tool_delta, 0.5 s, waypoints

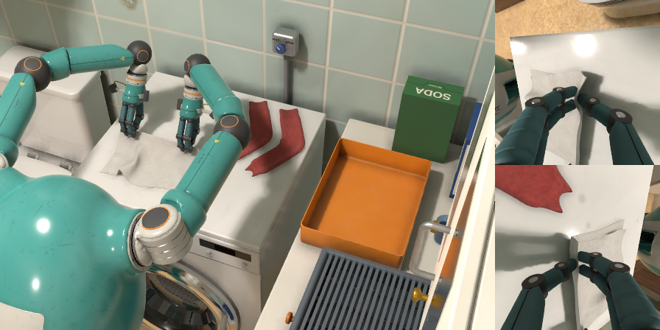R -208 1295 1309, -17 88 -44, -34 -47 -82, 0, tips 0 -9 145, 12 7 146, -12 8 147. L -380 1295 1378, -18 88 -44, 34 47 81, 0, tips 0 8 145, 12 -7 146, -12 -8 147. Base. Camera 2181, -2 72 69, 100 3 0

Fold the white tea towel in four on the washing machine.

R500500500500500500559t500469501i500531501m500529500 L500500500500500500559t500531500i500470500m500470500 B500500500
